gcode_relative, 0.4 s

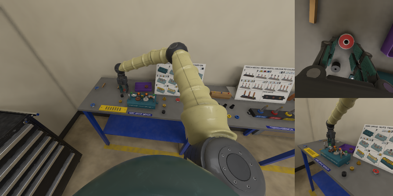R 886 -312 28, -1 1 -100, -67 -74 0, 43. Base. Head -35 45. Camera 118 -48 702, 58 -40 -71, -57 -82 0

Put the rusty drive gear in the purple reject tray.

G91 G1 X-21.7 Y-2.2 Z64.9
